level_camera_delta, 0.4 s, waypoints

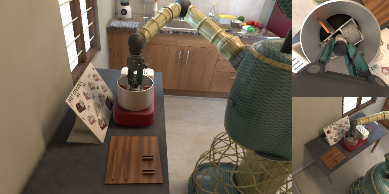R -32 566 987, 0 100 1, -83 1 -56, 39. Base. Camera 803, 3 56 83, 100 -5 0

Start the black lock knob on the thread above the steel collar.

R500500497500598501497 B500500500
